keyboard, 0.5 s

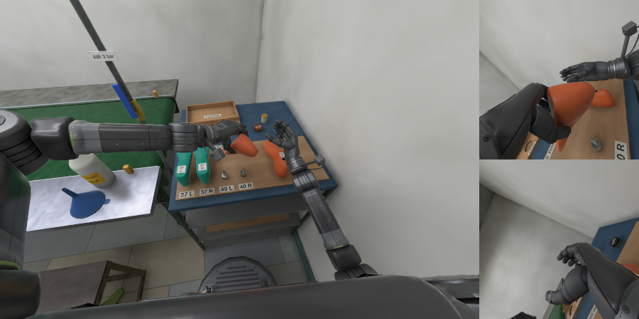R 128 390 477, -80 -31 51, 54 -3 84, 70, tips 15 4 124, 21 89 125, 4 90 125, -13 89 122, -27 88 109. L -2 407 414, 33 91 26, -62 42 -66, 48, tips 15 -15 124, 20 -78 126, 4 -78 126, -12 -73 121, -28 -74 110. Base. Head -5 50. Camera 1452, 0 77 64, 100 0 0

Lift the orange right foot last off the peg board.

R> d13 f32 w25 k14 e12 l9 L> a23 f19 w9 i12 e7 j16 x15
